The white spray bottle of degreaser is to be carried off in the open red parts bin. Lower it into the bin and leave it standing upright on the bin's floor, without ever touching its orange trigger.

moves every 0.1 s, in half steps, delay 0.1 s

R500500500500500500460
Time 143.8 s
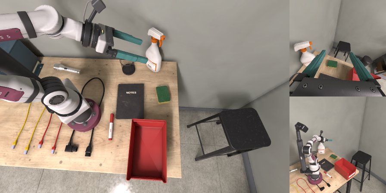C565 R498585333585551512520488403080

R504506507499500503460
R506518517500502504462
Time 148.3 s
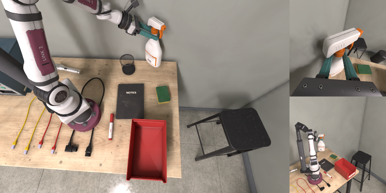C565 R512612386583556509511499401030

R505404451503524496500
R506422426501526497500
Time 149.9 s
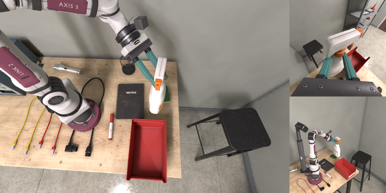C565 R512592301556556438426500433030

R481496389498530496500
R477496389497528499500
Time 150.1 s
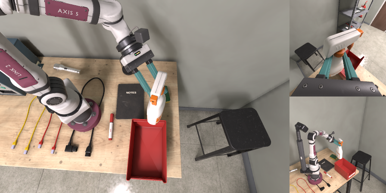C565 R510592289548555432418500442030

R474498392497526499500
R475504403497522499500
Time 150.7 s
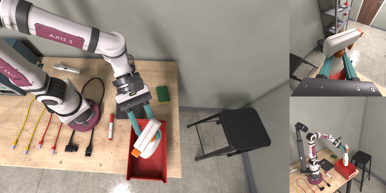C565 R503595262534555424408501460030

R498500496
hold
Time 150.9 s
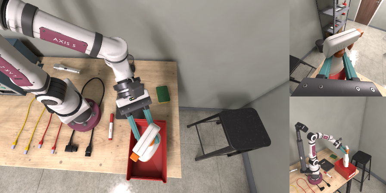C565 R503597261532555423408500461030

hold
R500510500
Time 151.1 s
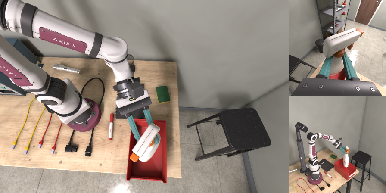C565 R503596261532555423408500461030

R500524500
R498544501
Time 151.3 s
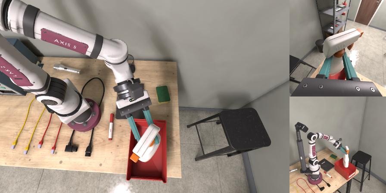C565 R503599261533555423408500461030

R499562503
R499578503
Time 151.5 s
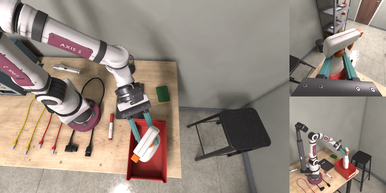C565 R503606261533554423408501461030

R498584501
R498580501
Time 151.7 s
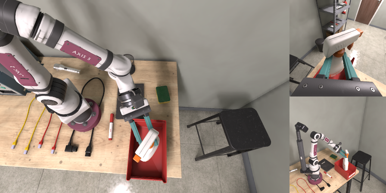C565 R503613261533554423408501461030

R498568501
R496550502
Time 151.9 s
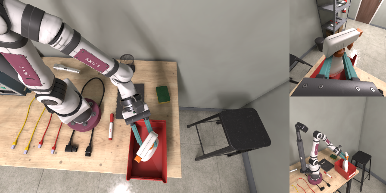C565 R503624261533554423408501461030

R496532502
R498518501
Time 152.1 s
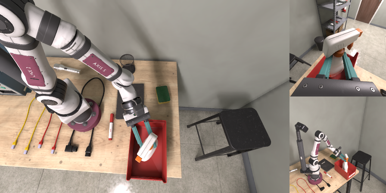C565 R503627261533555423408500461030

R500510500
hold
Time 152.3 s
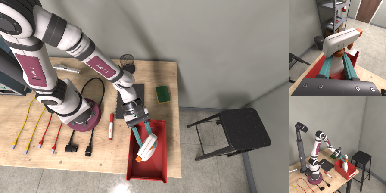C565 R503629261533555423408500461030

hold
hold
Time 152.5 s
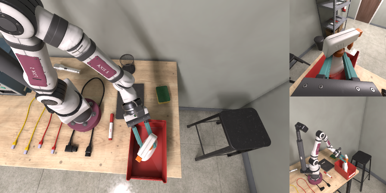C565 R503629261533554423408500461030

R500504500500502500510
R500504500500502500508
hold
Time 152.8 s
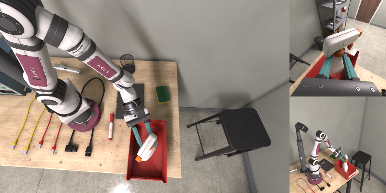C565 R503629261532554422408500462032

hold
R496498506
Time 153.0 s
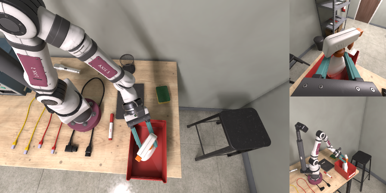C565 R503629261532554423408500462038

R492496515
R486490531
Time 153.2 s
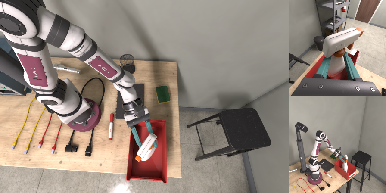C565 R502629261532554423408500462038

R481480547
R475466559500500500540
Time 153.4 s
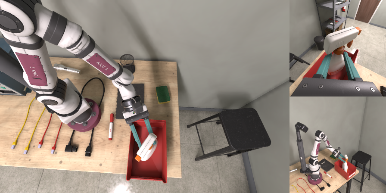C565 R501628265532554423408500461038

R471454568500500500540
R474444562501500502540
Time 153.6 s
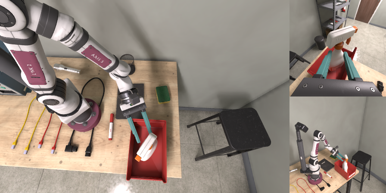C565 R498623273533554423408500461038

R480438545501500502540
R487444529500500500527
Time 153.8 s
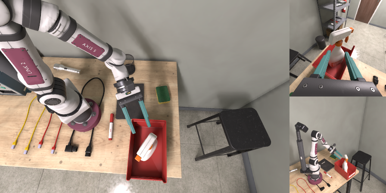C565 R495617279533554423408500461061

R494460519
R496476511
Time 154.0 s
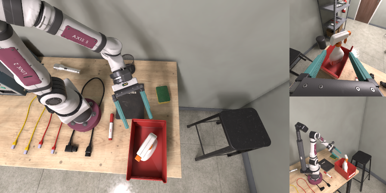C565 R494611282533554423408501461080

R497490504
hold
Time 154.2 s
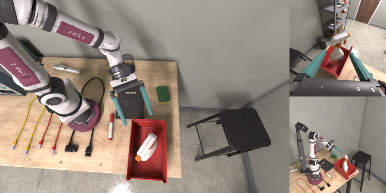C565 R493610283533554423408500461080

hold
hold
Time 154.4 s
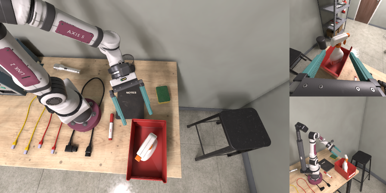C565 R493610283533554423408500461080

hold
hold
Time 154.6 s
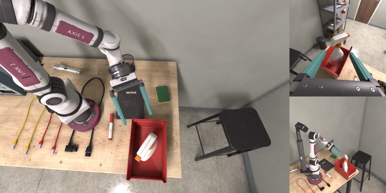C565 R493610283533554423408500461080

hold
hold
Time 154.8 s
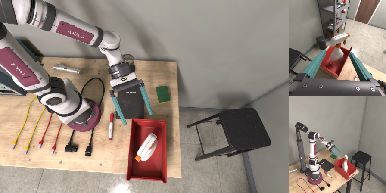C565 R493610283533554423408500461080

hold
hold
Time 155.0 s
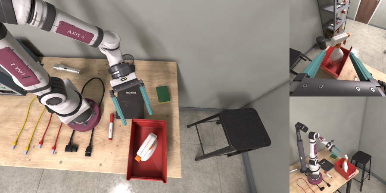C565 R493610283533554423408500461080

done
